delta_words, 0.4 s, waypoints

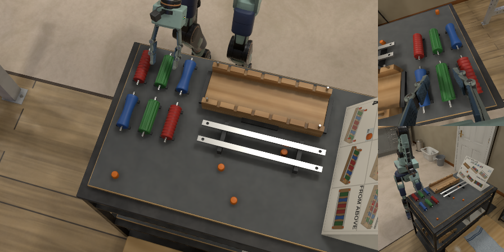R -161 1383 776, -18 78 -61, -96 0 28, 62. Camera 1485, -5 93 37, 100 6 0

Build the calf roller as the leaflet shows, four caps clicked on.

R left 2 down 50 near 1 tipaway 1
